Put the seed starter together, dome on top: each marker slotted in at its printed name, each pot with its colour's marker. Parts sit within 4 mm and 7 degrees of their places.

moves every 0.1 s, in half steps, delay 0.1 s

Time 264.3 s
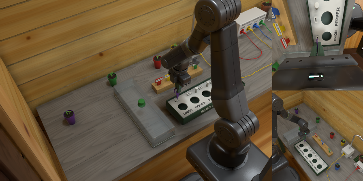C546 R541738473499600500552500414002e557601426

R500510500
R500510500
R502510500
R502510498
R500510498
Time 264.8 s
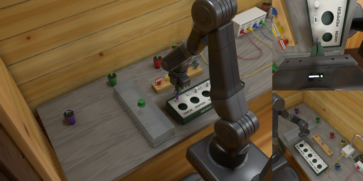C546 R541741473499600500552500414002e555602428

R500512498
R502512500
R502510500
R502510498
R500510498
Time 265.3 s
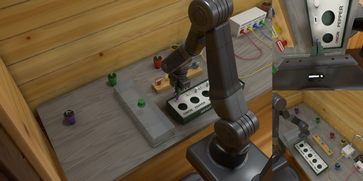C546 R541744473499600500552500414002e553604431

R500510498
R500510500
R502512498
R502510498
hold
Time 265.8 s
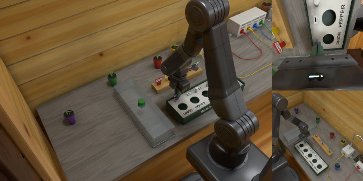C546 R541747473499600500552500414002e551605433

hold
hold
R500500500500500500516
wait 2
R502498498
R502498498
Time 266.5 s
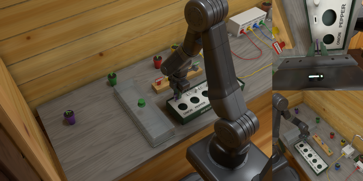C546 R541748473499600500552500414018e551606434

hold
hold
R500472500
R500446500
R495438509
R485450524
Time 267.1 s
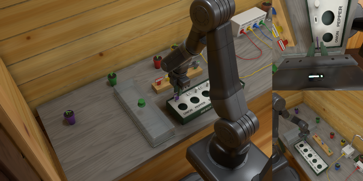C546 R541741473499600500552500414018e554603430

R470474548500502500500
R456498568
R449514579500504500500
R447520581
R449522581502504500500
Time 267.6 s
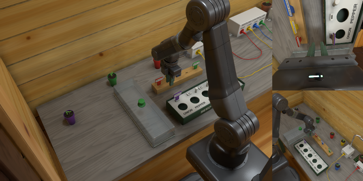C546 R530738489500600499550500413018e552605434

R451520576
R461516561500502500500
R471510544500502500500
R485504524
hold
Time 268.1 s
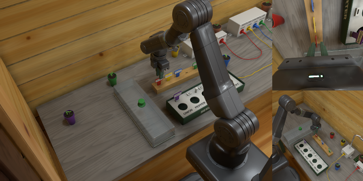C546 R520742506500600499548499412018e543615446

hold
hold
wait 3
R502524498
R502548498
R502554500
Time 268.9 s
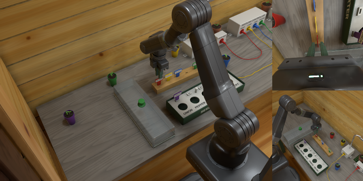C546 R520744506500600500548500412018e542617447

R502540500
R502520498
R500506498
hold
R502498498500500500482
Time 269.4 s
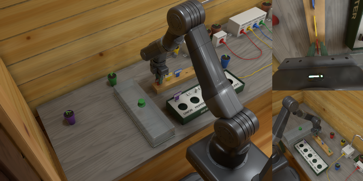C546 R520753506500600500548500412018e539621452

R502498498
hold
hold
hold
hold
R500474500
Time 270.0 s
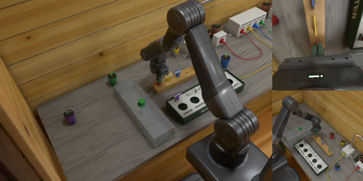C546 R520753506500600500548500412002e539621452

R502448500
R502426498
R507420495
R524420485
R547430472500498500500
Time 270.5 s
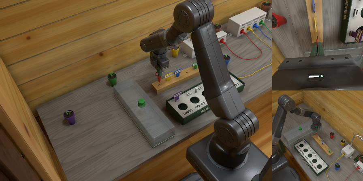C546 R521737505500600500548500412002e544614445

R569456455
R586482447500496500500
R594498444
R594502442500496500500
R592506442
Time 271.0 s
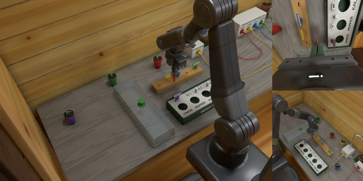C546 R541730493499600500550500413002e557604434

R586512447500496498500
R564526460
R536536478
R515526490
hold
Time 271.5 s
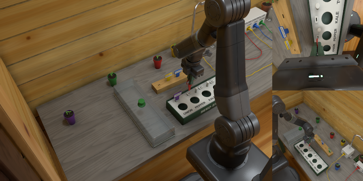C546 R557736483500600500552500415002e564601431

hold
hold
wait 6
R500502498
R500506498
R498510498
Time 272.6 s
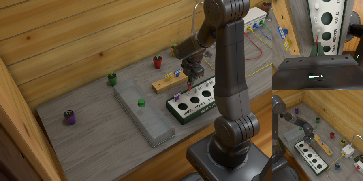C546 R558736483500600500552500415002e564601431

R498510498
R500510498
R502510498
R502512498
R500512498
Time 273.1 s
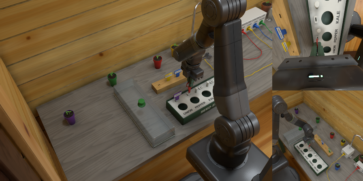C546 R557739483500600500552500415002e563602434

R500510500
R500510500
R502510498
R500510498
R500510498
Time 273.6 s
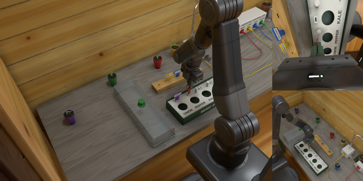C546 R557742483500600500552500415002e561604436

R500510500
R502512498
R502512498
R500510498
R500510498
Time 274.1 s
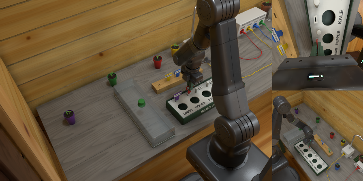C546 R557746483500600500552500415002e560605439

R500510498
hold
hold
hold
R502500498500500502516
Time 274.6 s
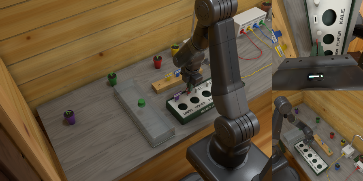C546 R557748483500600500552500415002e559606441

hold
R500500500500500500500
hold
R500498498
hold
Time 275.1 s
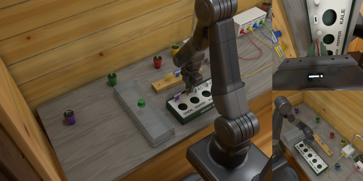C546 R557748483500600500552500415018e559607441

hold
hold
hold
R502472498
R500448500
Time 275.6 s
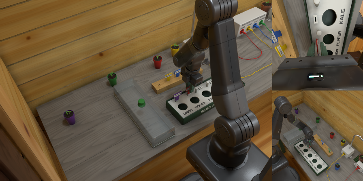C546 R557747483500600500552500415018e559606441

R493438509
R482450520500502500500
R465474543
R449496563500502500500
R442514573500504500500
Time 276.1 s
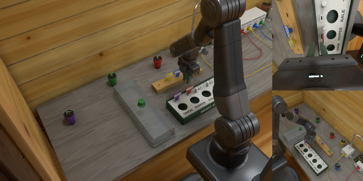C546 R552736490500600500551500414018e562602434

R441520576
R442520573500504500500
R444518569
R454516556502502500500
R467512540502502502500
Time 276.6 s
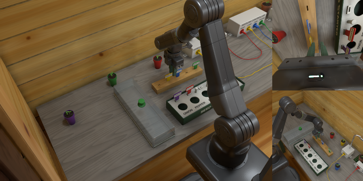C546 R536741509500600499549499413018e552613448

R482506520
R495500507
R500498500500500500500
hold
hold
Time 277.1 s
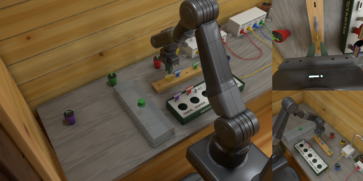C546 R533742513500600500548500412018e549616451

hold
hold
R502498498
hold
hold
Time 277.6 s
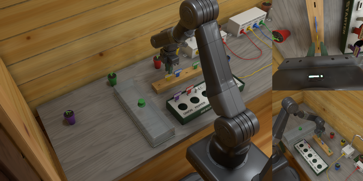C546 R533742513500600500548500412018e549616451

hold
hold
hold
hold
hold
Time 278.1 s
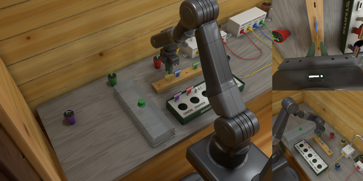C546 R533742513500600500548500412018e549616451

R502524498
R502548498
R500554498
R500540498
R500520498
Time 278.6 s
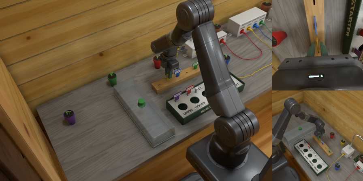C546 R533751513500600500548500412018e547620455

hold
hold
R502498498500500500482
hold
hold
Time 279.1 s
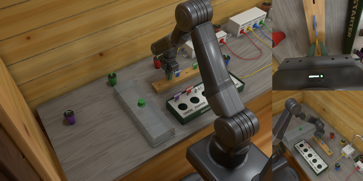C546 R533753513500600500548500412018e546622457

hold
R500498500
hold
hold
hold
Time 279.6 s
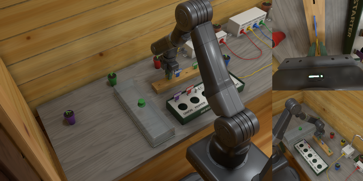C546 R533753513500600500548500412004e546622457

hold
hold
hold
hold
hold
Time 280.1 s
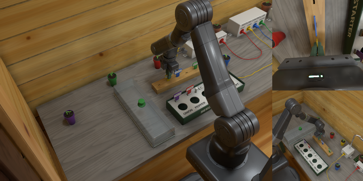C546 R533753513500600500548500412002e546622457

hold
R502476498
R502450498
R502432498
R504426498
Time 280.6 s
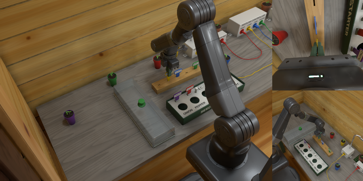C546 R533746513500600500548500412002e548619454

R520422496
R543424491
R571446485500498500500
R591470483
R599488482500498500500
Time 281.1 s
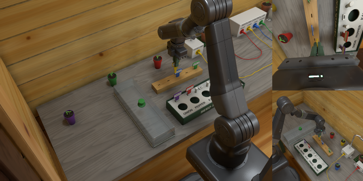C546 R544729511499600500549500413002e557609444

R601492482
R602494479500498498500
R602494479500496498500
R600492480
R598496480500498500500
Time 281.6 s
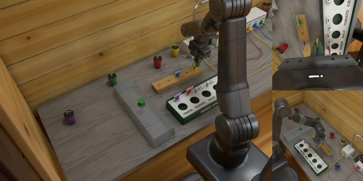C546 R571727507499600500551500414002e570604441

R593510483
R579528484500498498500
R551542490
R524544495
R506530497
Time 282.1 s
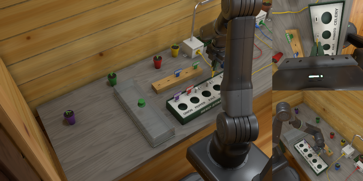C546 R591734504499600500552500414002e579605443

hold
R500498496
hold
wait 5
R500502498
R498506498
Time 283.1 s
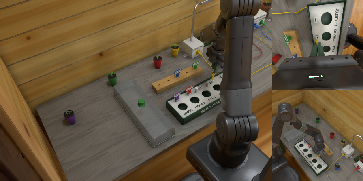C546 R591736504500600500552500414002e579606445

R496510498
R498510498
R500510498
R500510498
R500510498
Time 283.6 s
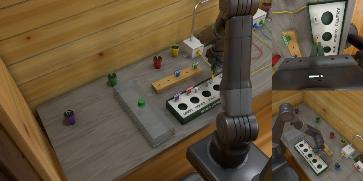C546 R591739504500600500552500414002e579607447

R500510498
R500510496
R500510496
R500510498
R500510498
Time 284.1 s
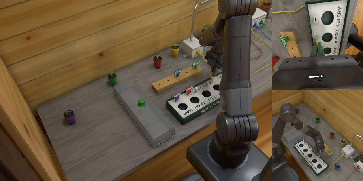C546 R591742503500600500552500414002e578609450

R500510498
R500510498
R500510498
R500510498
R500510498
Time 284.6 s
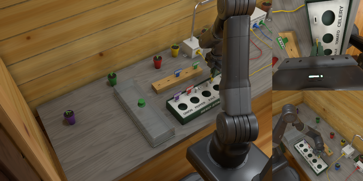C546 R591745504500600500552500414002e578610452

R500510498
R500510498
R500506498
hold
hold
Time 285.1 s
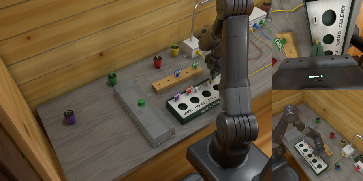C546 R591748504500600500552500414002e578612454

R500498498500500500516
hold
hold
hold
hold
hold
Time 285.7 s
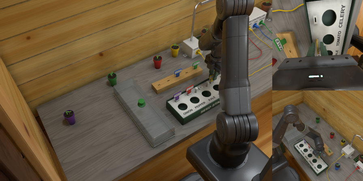C546 R591748504500600500552500414018e578612454

hold
R498468498
R496440498
R478434505
R455452514
